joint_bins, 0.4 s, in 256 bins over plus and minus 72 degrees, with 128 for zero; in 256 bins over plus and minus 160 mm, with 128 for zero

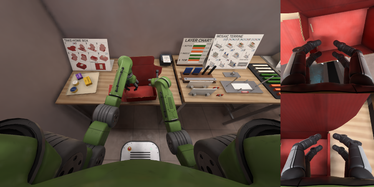R joints -10 -23 63 71 19 -80 116, 614 -117 112, 69 6 -72, 11 -99 2, 29, tips 18 -23 147, 18 23 147, -18 22 146, -18 -22 147. L joints -13 1 72 36 55 -135 149, 550 66 112, 2 -9 -100, -10 -99 9, 31, tips 19 23 146, 18 -24 147, -18 -23 147, -18 23 147. Torso joints 695. Base. Head 0 57. Camera 100 -1 728, 54 0 -84, 0 -100 0

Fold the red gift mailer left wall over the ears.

125 155 139 91 164 71 118 59 128 128 128 128 128 128 128 128 128 128 128 128 156 107 151 132 153 122 120 62 128 128 128 128 128 128 128 128 128 128 128 128 128 128 128 128 128 128
